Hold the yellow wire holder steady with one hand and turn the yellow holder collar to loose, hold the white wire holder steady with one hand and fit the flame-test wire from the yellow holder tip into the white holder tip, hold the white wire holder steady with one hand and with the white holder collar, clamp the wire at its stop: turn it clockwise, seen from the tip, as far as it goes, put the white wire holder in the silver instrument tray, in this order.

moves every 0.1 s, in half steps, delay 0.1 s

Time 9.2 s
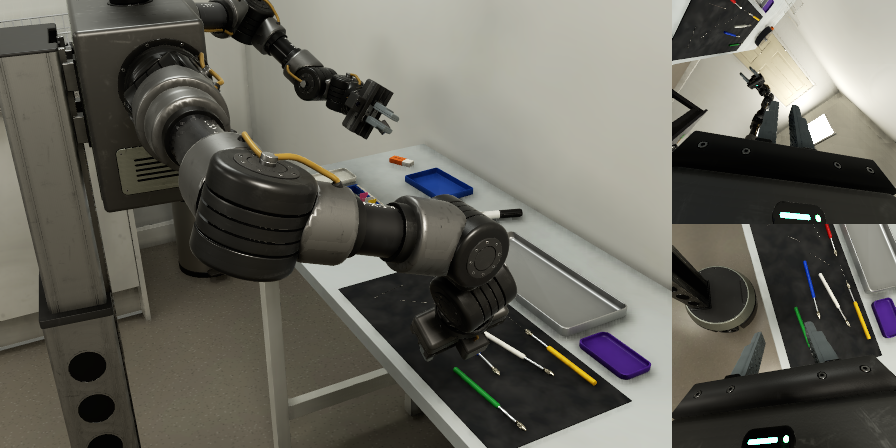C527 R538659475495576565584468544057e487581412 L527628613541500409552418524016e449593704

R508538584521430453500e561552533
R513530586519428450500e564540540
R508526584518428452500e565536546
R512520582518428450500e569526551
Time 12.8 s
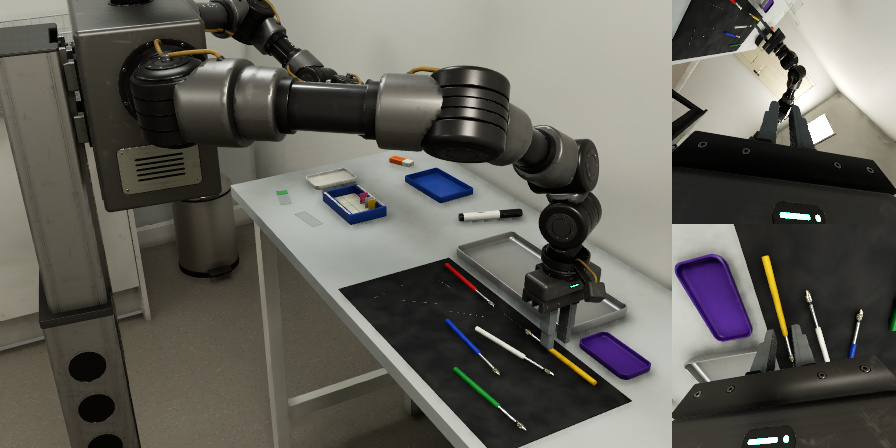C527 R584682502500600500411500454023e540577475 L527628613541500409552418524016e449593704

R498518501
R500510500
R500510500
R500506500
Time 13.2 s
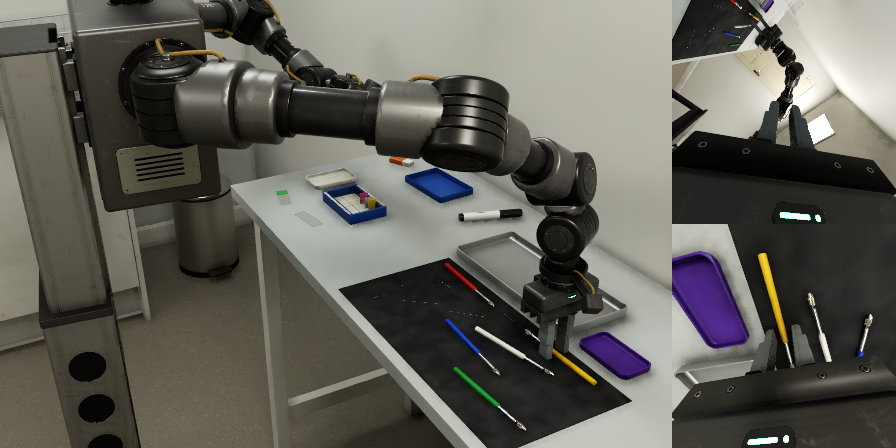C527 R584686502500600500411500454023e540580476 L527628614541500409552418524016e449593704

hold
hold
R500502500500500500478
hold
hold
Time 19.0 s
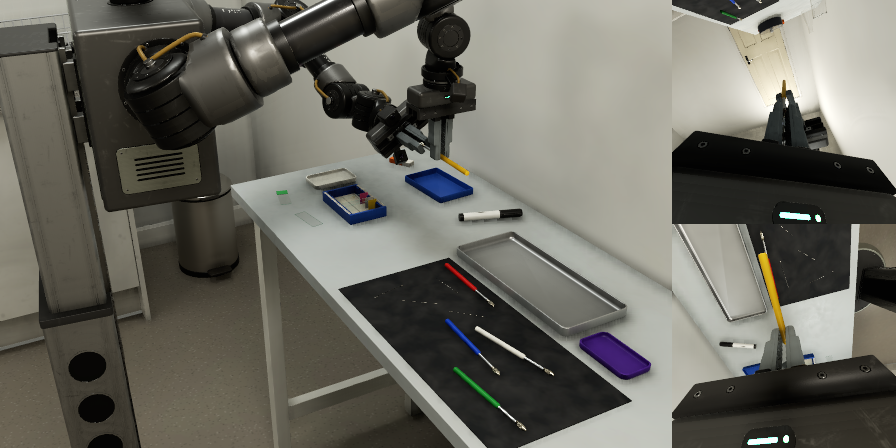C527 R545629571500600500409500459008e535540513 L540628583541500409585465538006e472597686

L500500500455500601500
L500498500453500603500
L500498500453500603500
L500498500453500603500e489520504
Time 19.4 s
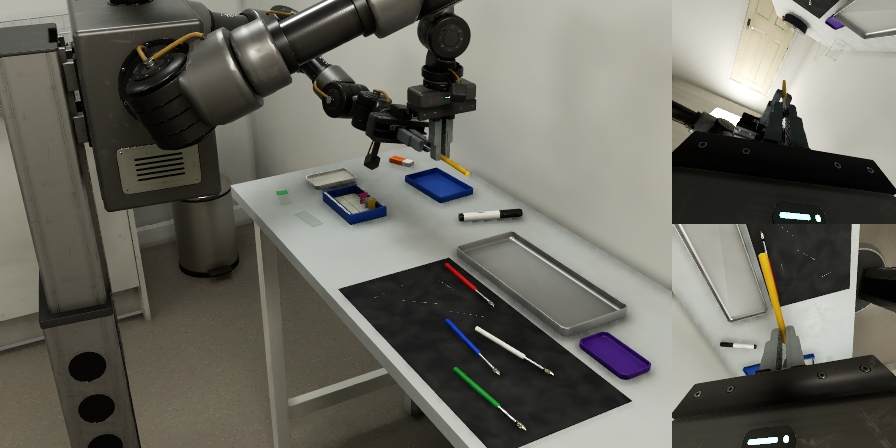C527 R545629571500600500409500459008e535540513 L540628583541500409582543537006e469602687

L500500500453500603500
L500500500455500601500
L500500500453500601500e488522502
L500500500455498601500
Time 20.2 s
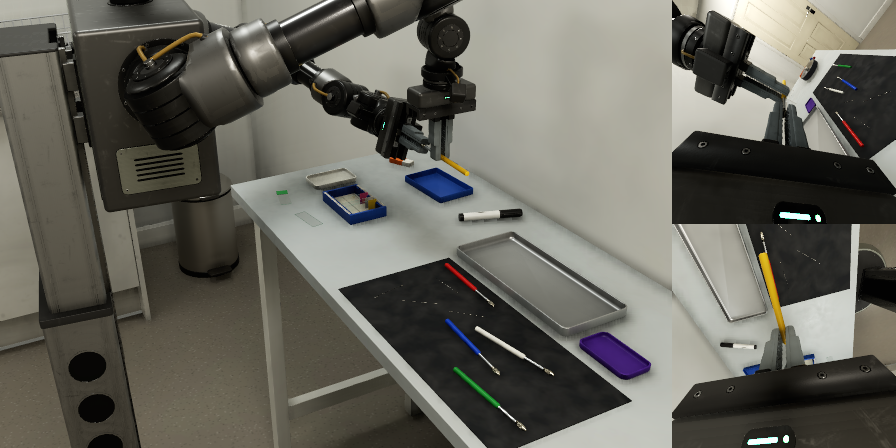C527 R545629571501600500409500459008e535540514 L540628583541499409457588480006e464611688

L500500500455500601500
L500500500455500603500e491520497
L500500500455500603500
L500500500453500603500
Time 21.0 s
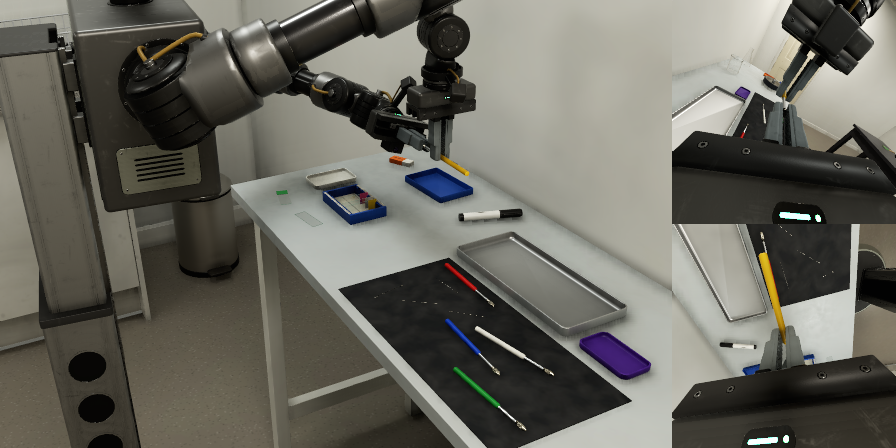C527 R545629571500600500409500459008e535540514 L540628583541500409421449465006e460621685

L500500500453500603500e491520492
L500500500455500601500
L500500500455500601500
L499500498453500601500e493522490
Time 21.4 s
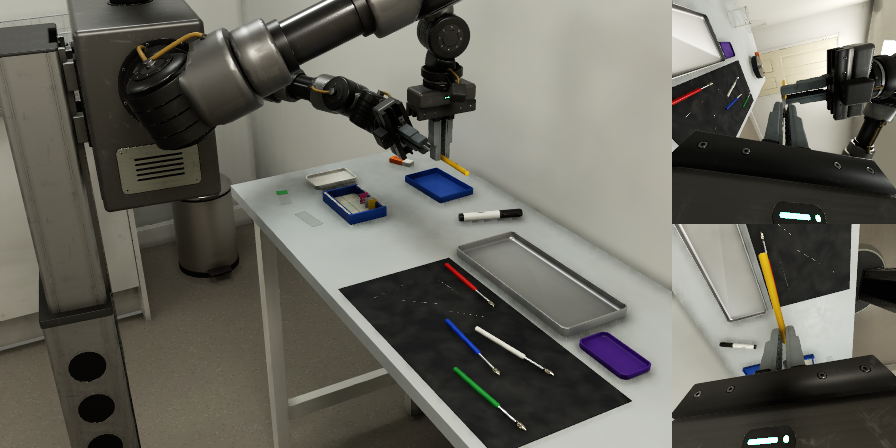C527 R545629571500600500409500459008e535540514 L540628583541500409479403491006e459625683

L499500498456500598500
L499498498466500576500
L499498498475500552500e486552464
L499498498481500538500e479590427
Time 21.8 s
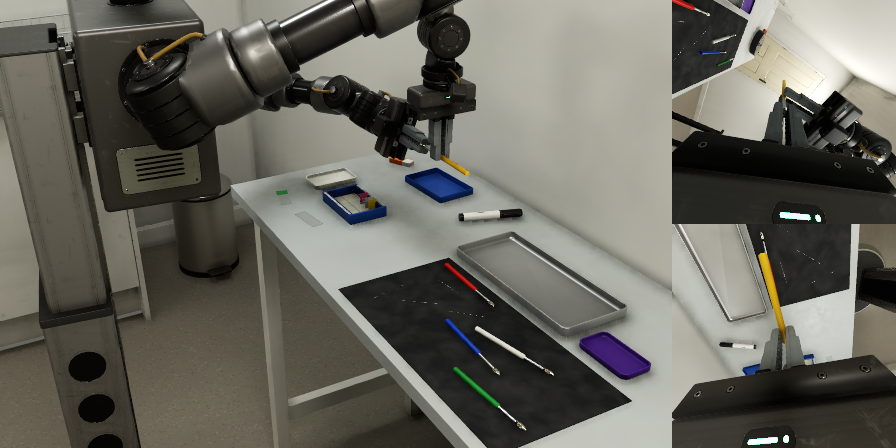C527 R545629571500600500409500459008e535540514 L540628583541500409540410518006e457631680

L500500500486500528500e481584422
L500500500
L500500500499500503500
L500500500
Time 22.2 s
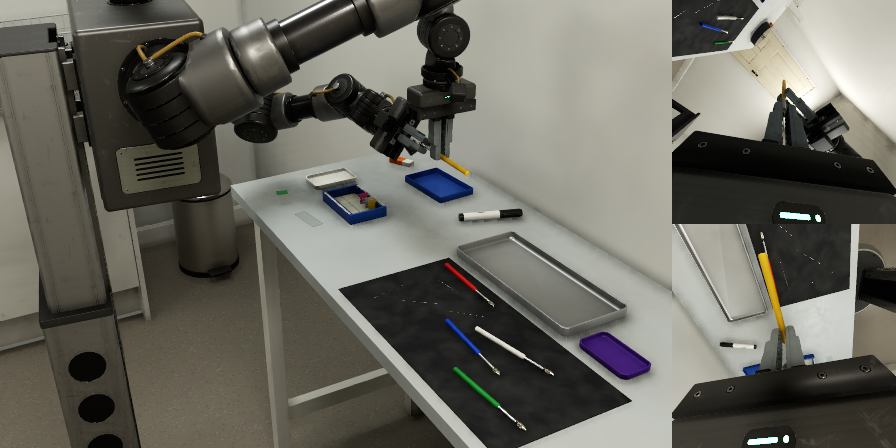C527 R545629571500600500409500459008e535540514 L540628583541500409553419524006e455641670

L500500500500500500514
hold
hold
hold
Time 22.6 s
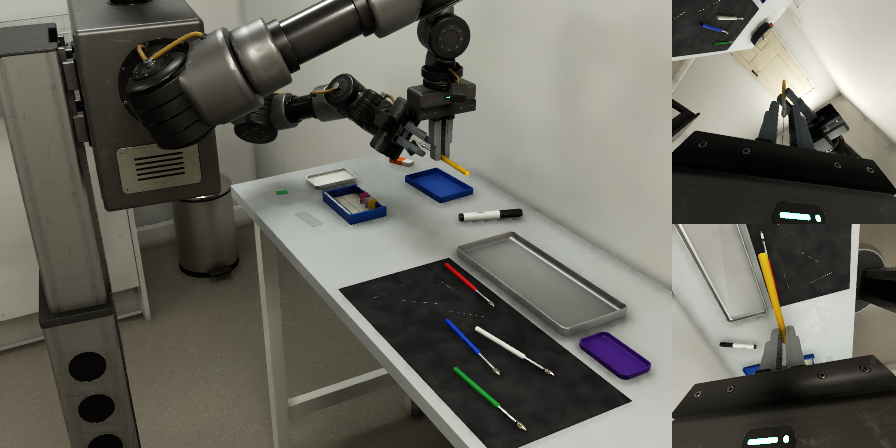C527 R545629571500600500409500459008e535540514 L540628583541500409554419524020e455641670

hold
L499498503503498495500
L498500507507494489500
L495502512517488480500
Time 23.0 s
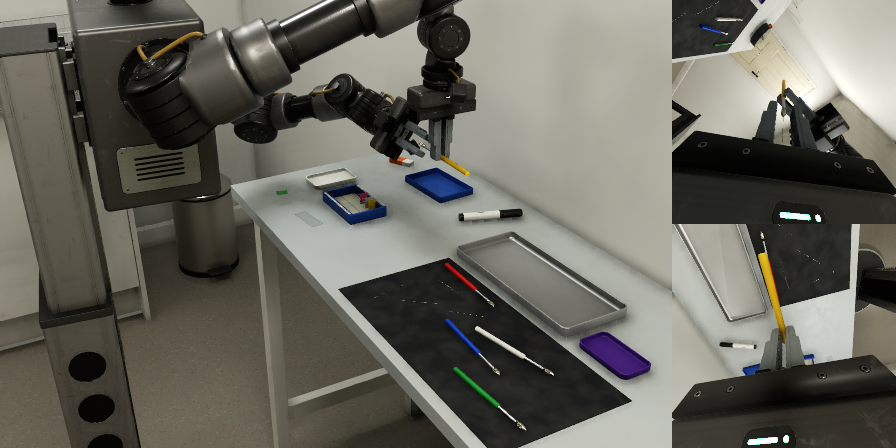C527 R545629571500600500409500459008e535540514 L540628584543500409550417523020e454642671

L495502518524482471500
L494500521529478465500
L493498523530476463500
L493498523528474464500
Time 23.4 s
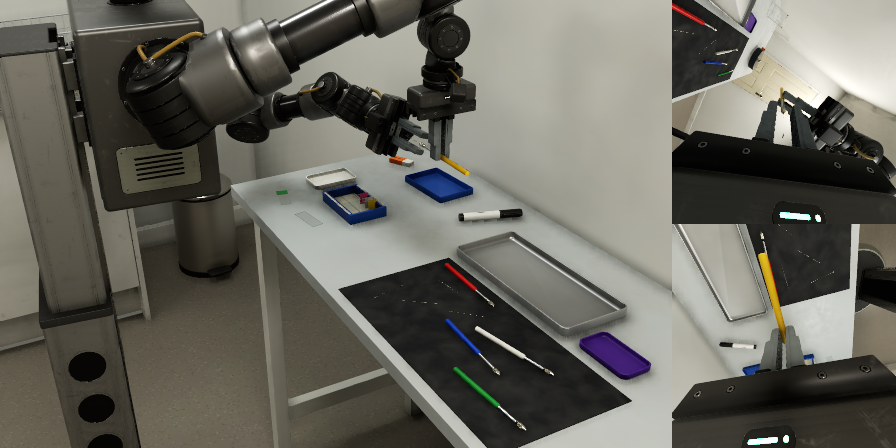C527 R545629571500600500409500459008e535540514 L539628588556506417527404511020e448643674

L495498523526474462500
L496498520521480468500
L496498514515486476500
L498500507508492487500
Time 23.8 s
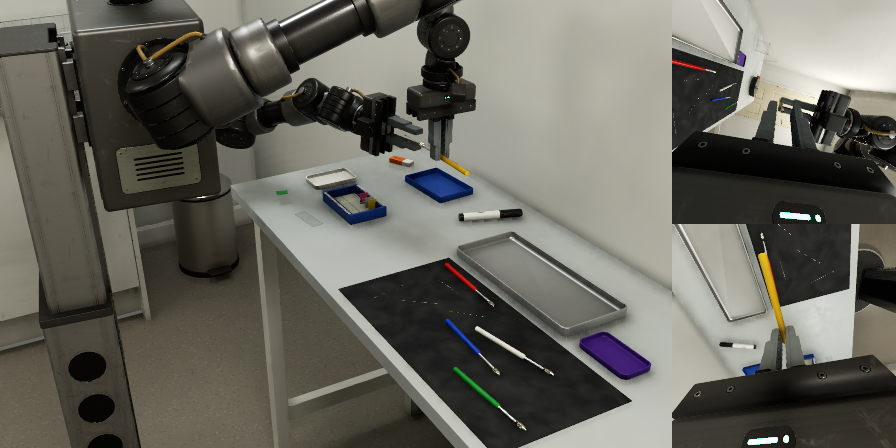C527 R545629571500600500409500459008e535540514 L538628592569504427504400498020e441647675

L499500503503496495500
hold
hold
L500500500500500500487
hold
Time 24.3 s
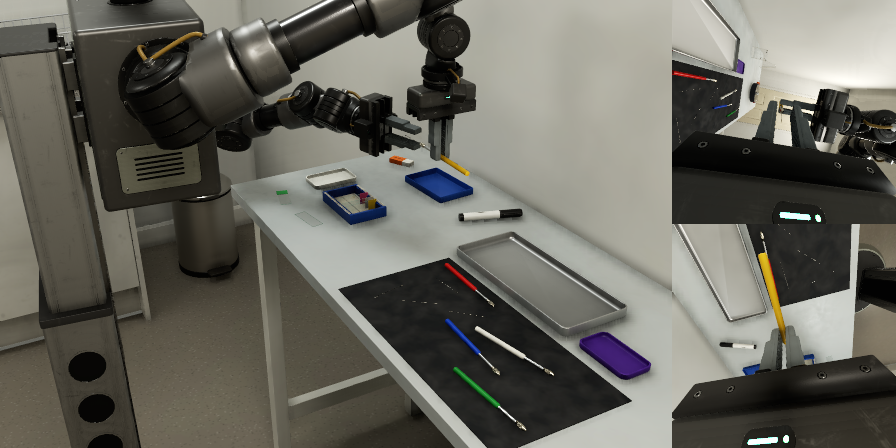C527 R545629571500600500409500459008e535540514 L538628592570503429501400497020e440647674

hold
hold
L499498498
hold
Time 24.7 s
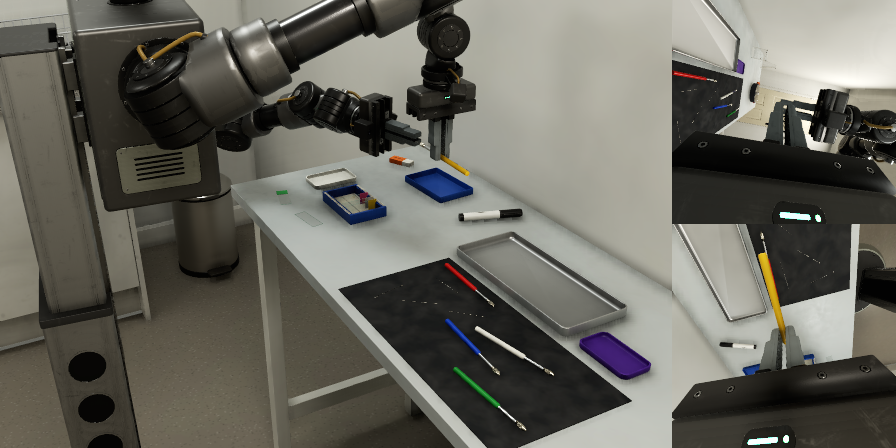C527 R545629571500600500409500459008e535540514 L538628592570503429501400497004e440647674

hold
L500500500
L499500503
L498500507
L494500513
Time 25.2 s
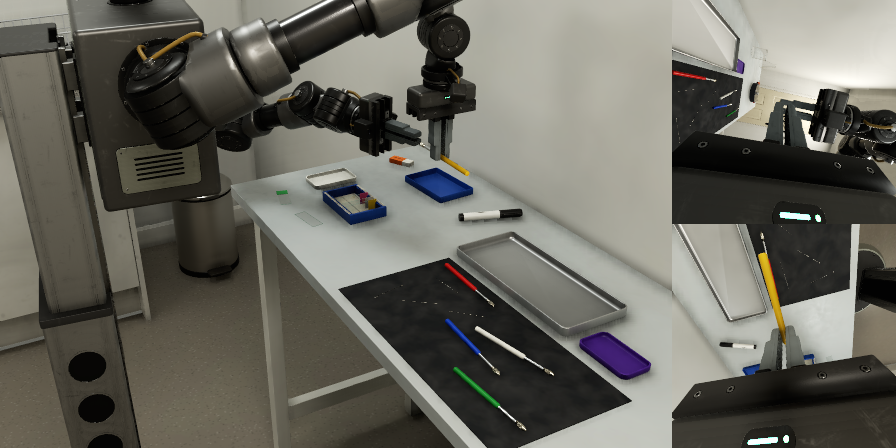C527 R545629571500600500409500459008e535540514 L538628593570503429501400497004e439647675

L492500515
L491500518
L491498518
L494498513
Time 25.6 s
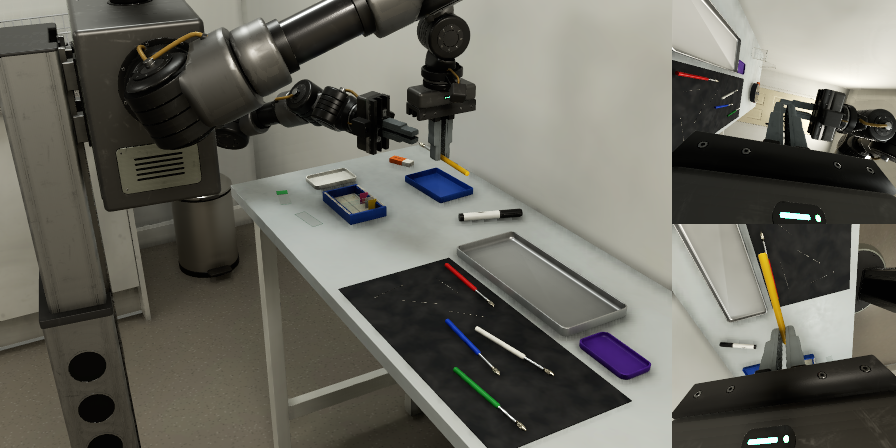C527 R545629571500600500409500459008e535540514 L536628596570503429501400497004e437646677

L496500508
L499500504
hold
hold
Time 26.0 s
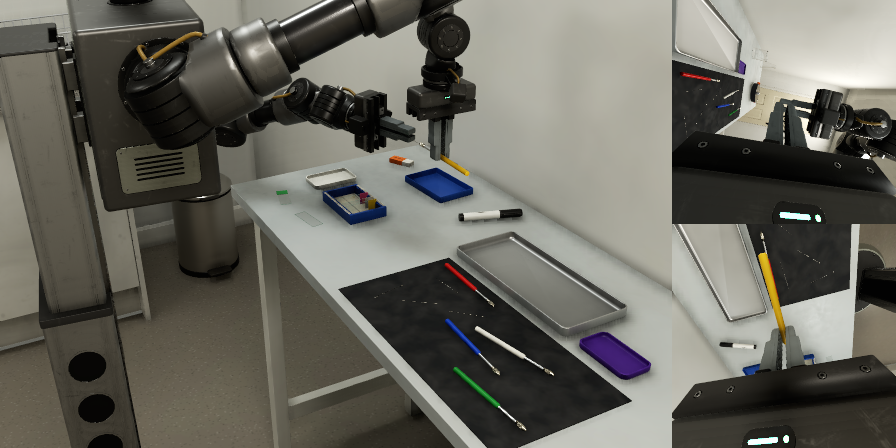C527 R545629571500600500409500459008e535540514 L535628598570503429501400497004e436646678

hold
L497500499500500500495
hold
L500500500
hold
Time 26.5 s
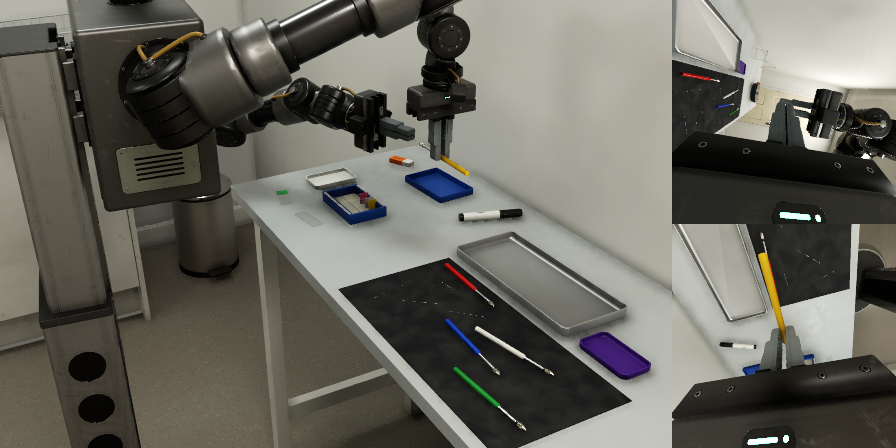C527 R545629571500600500409500459008e535540514 L535628598570503429501400497000e436646678

L495500512497500499500
L484500535
R506506487 L477502552497500499500
R520520464 L475502554495500497500
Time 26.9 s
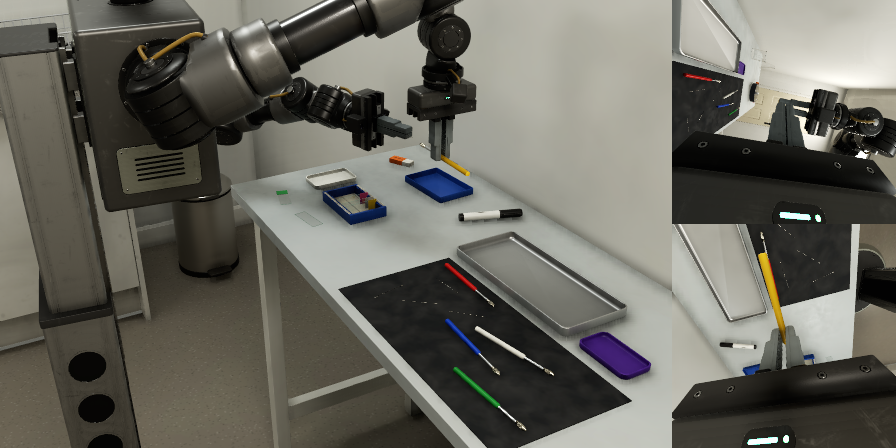C527 R546630570500600500409500459008e535540513 L533628604570502429501400498000e431645682

R536534436 L481500540
R548544413
R553548403501498502500 L500500500
R555550402
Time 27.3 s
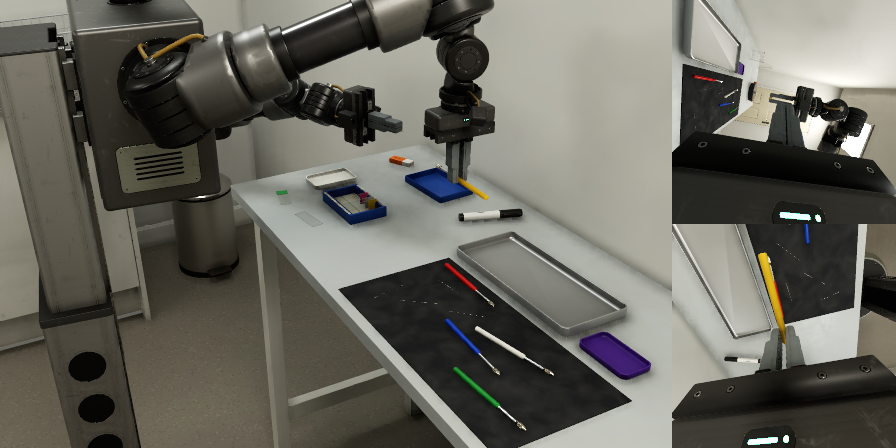C527 R555638555500600500409500458008e538546500 L530628609570500429500400500000e427644684

R553550405500498500500
R551550406499498498500
R551550406
R553550405499498498500
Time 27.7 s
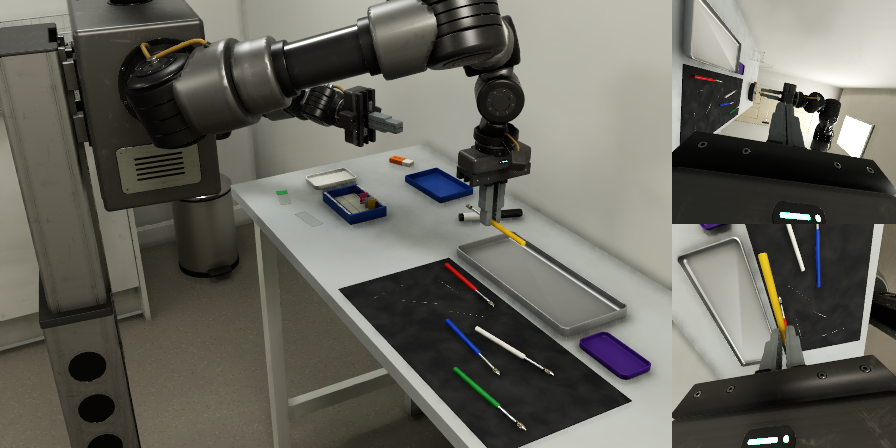C527 R566648535500600500410500457008e540553486 L530628609570500429500400500000e426644684

R555550402e499546439
R553550405500496500500e497544446
R551556406
R550560413
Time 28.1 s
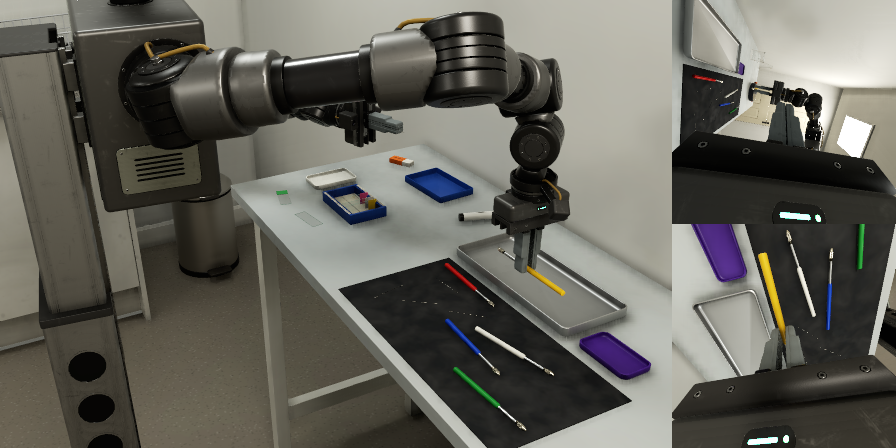C527 R577659515499600500411500455008e539562475 L530628609570500429500400500000e427644685

R540572428499498498500
R529582447
R519584467
R510576486
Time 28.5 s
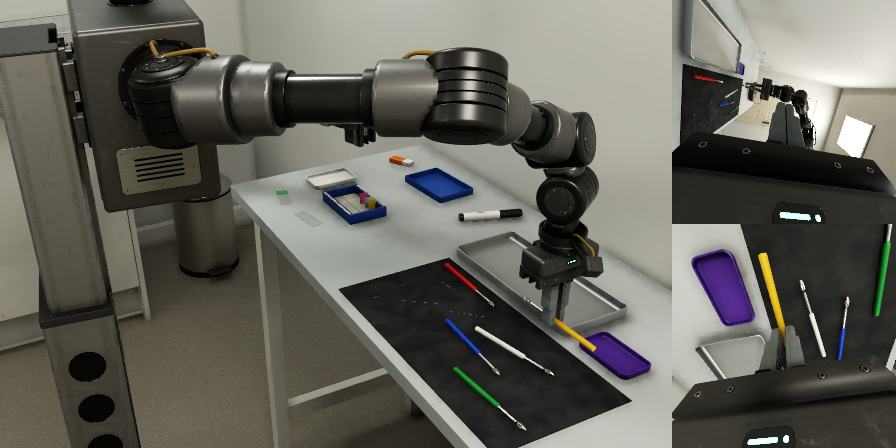C527 R584676503500600500411500454008e540573474 L530628609570500429500400500000e427644685

R503558497
R498542501
R498524501
hold
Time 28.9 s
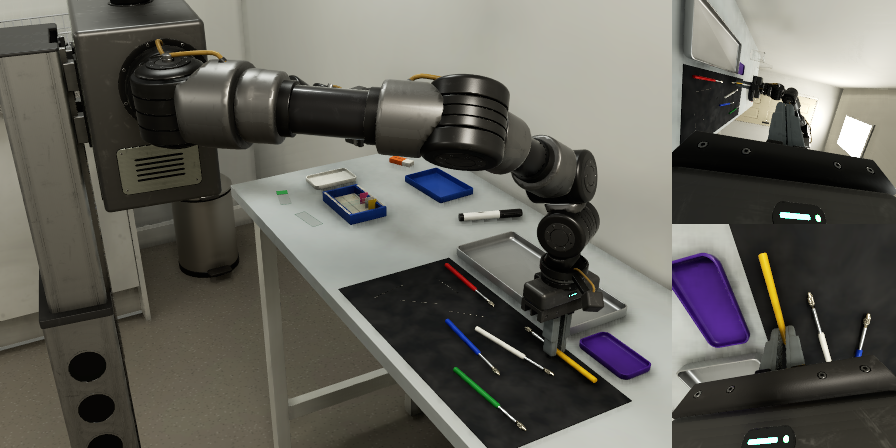C527 R584685502500600500411500454008e540580476 L530628609570500429500400500000e427644685

hold
hold
R500500500500500500515
hold
hold
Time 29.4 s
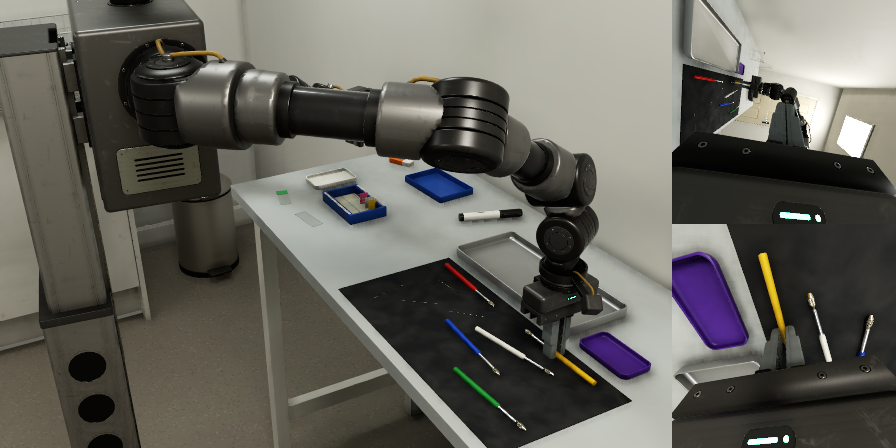C527 R584685502500600500411500454014e540580476 L530628609570500429500400500000e427644685

hold
R498482501
R498452501
R498440501500506500500
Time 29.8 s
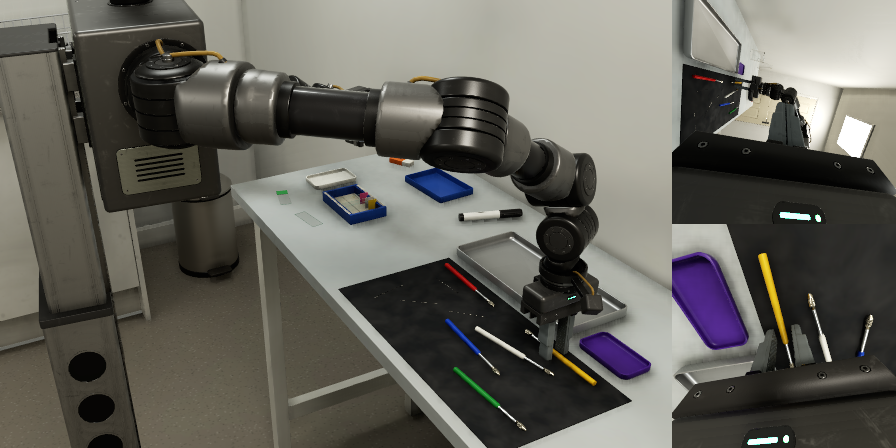C527 R584683502500600500411500454023e540577474 L530628609570500429500400500000e427644685

R496454501500516500500
R494472500501536502500
R494478500501558502500
R493480498500574500500
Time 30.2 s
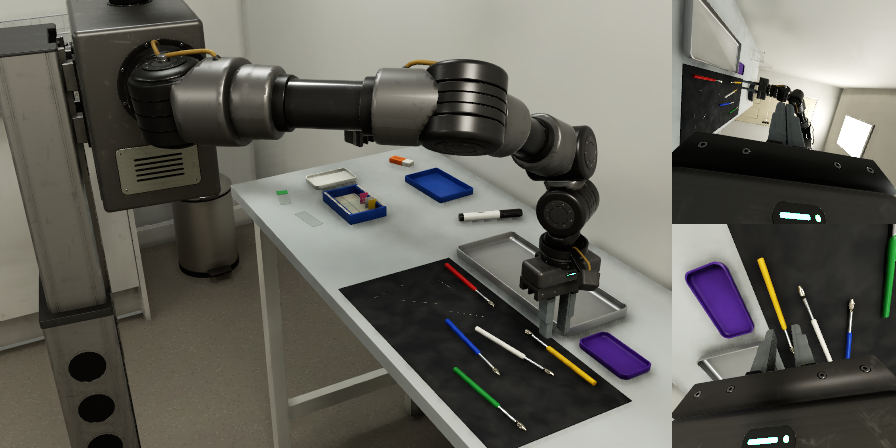C527 R583674502500600500404500471023e539573471 L530628609570500429500400500000e427644685

R489482499500584500500
R485482500500588500500
R485484499500590500500
R485488499500588500500
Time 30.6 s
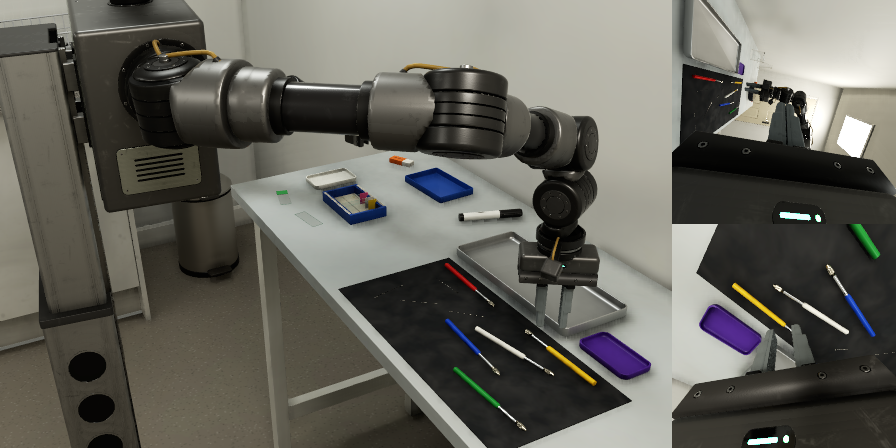C527 R581670502500600500405500530023e538574467 L530628609570500429500400500000e427644685

R483492499501590502500e494504483
R483494499501590502500e495504485
R483496499500590500500e494508483
R483498499500590500500e494510483
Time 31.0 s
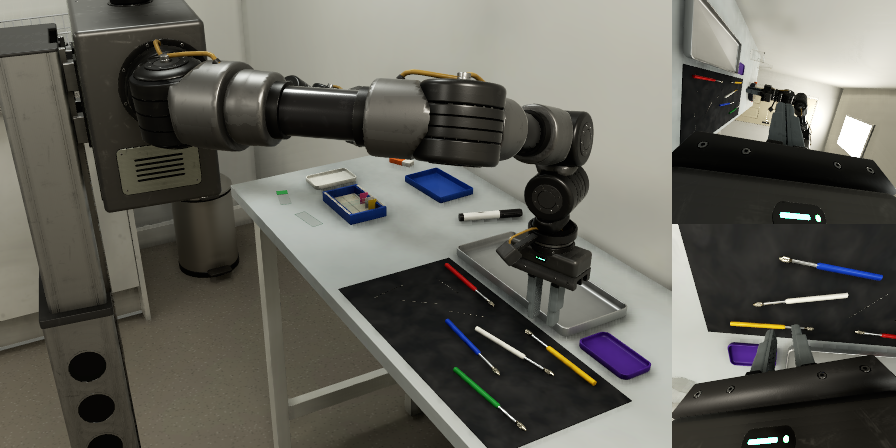C527 R577669502500600501442499582023e536575463 L530628609570500429500400500000e427644685

R483500499500588500500e496502487
R485500499500588500500e497496490
R485500500500588500500 Le501498502
R485502500501590502500e498504492
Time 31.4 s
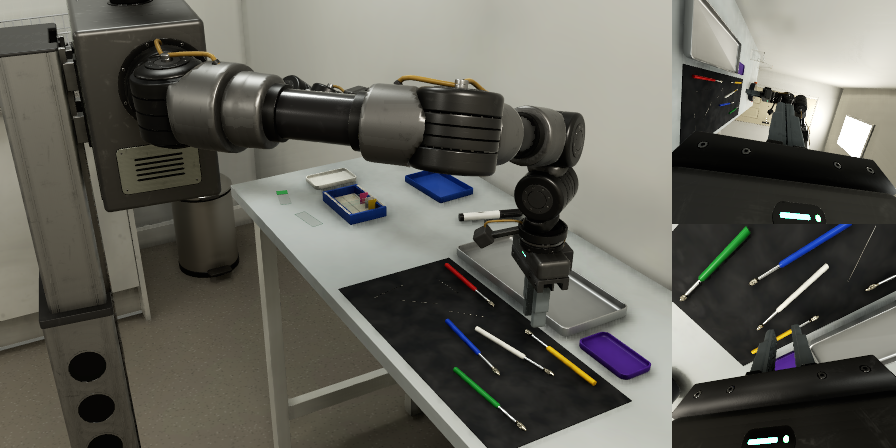C527 R574668502501600500502500600023e535576461 L530628609570500429500400500000e426643684

R485504499499590503500e497500497
R489498499500586500500e500494494
R487502500500580500500 L500500500e502502499
R489500499500564500500
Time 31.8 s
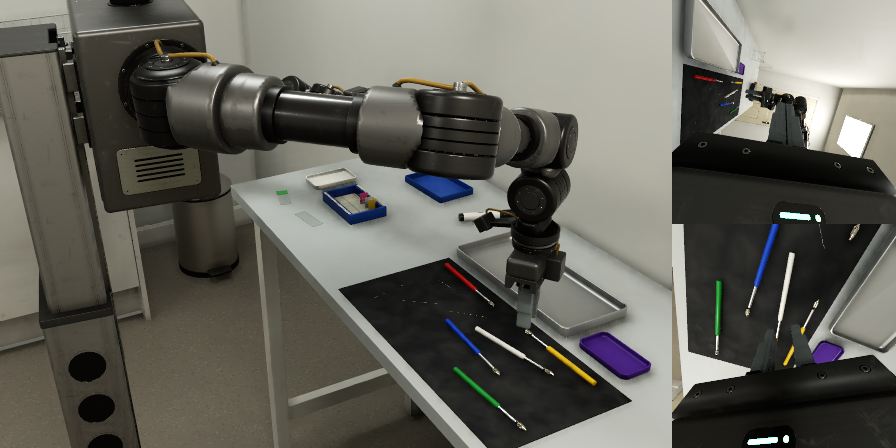C527 R571669502500600500561500579023e535576459 L530628609570500429500400500000e426643685

R487506498498542501500
R494500500500522500500
R496500501
R498498501500502500500
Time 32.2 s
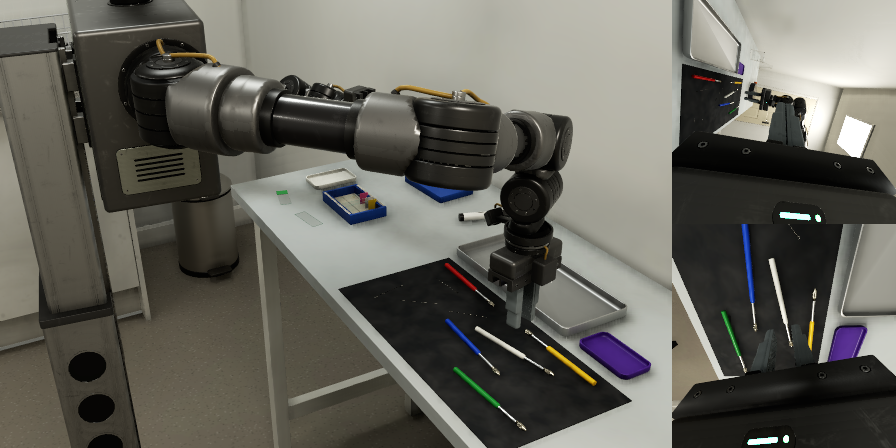C527 R569669502500600500580500560023e534578458 L530628609570500429500400500000e427644685

hold
R500500500
R502514499
R503536501
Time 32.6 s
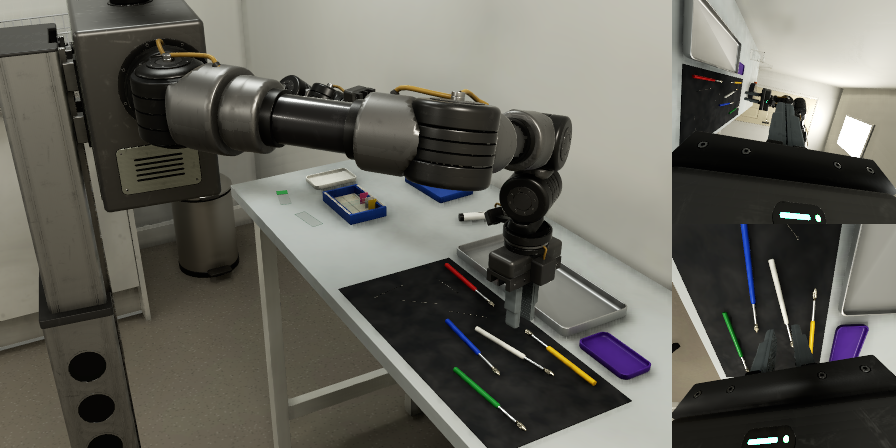C527 R569669502500600500580500560023e534579458 L530628609570500429500400500000e427644685

R500552500e506522513
R501556502
R500552500
R500540500
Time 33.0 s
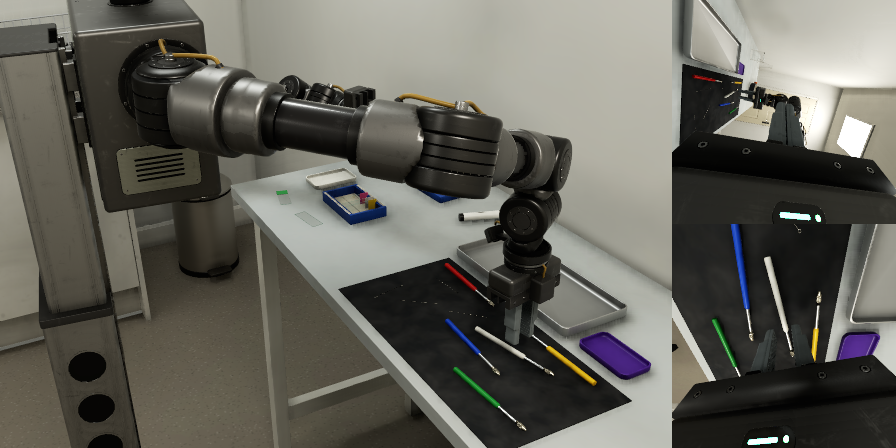C527 R570680502500600500580500560023e535584461 L530628609570500429500400500000e427644685

R500530500
R501518502
R500510500
hold
